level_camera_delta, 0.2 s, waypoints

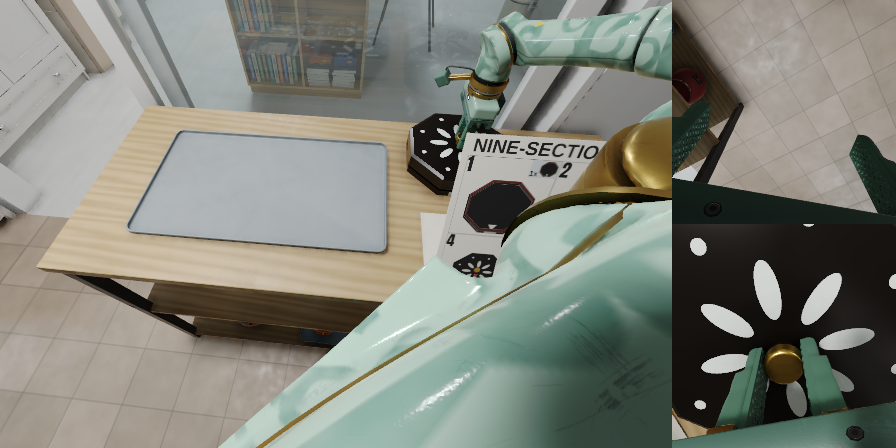R 294 477 530, 0 100 -2, 11 2 99, 27. L -458 429 -124, 0 100 0, -76 0 -65, 110. Base. Camera 549, 0 85 53, 100 0 0

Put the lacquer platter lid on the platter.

R501505500500500500489 L500500500 B500500500
